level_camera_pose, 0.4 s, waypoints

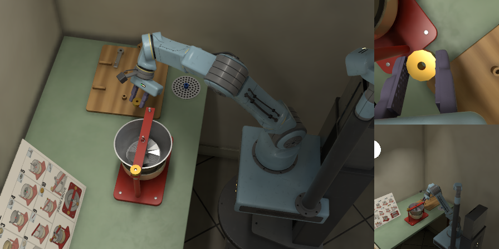R -118 1322 964, -33 82 -47, -81 0 58, 30. Base. Camera 1473, 4 84 55, 100 -4 0
R471831491467582453419500558030 B500500500

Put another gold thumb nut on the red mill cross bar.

R476813485455582465439500579000
